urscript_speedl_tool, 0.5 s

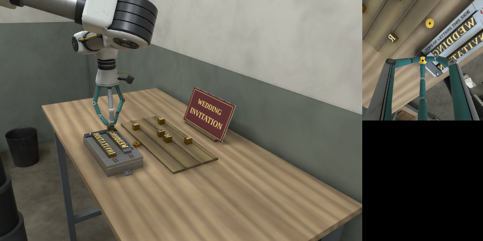R -242 455 1006, 0 100 0, -66 0 -75, 15, tips 0 -14 200, 12 7 199, -12 7 200. Base. Camera 529, 1 40 92, 100 -3 0

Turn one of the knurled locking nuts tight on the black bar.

speedl(in_tool([0.000, 0.002, 0.019, 0.01, 0.00, 0.36]), a=5)
rq_move(233)
set_thumb([0.000, 0.000, 0.000])
set_index([0.000, 0.000, 0.000])
set_middle([0.000, 0.000, 0.000])
set_base([0.000, 0.000, 0.000])
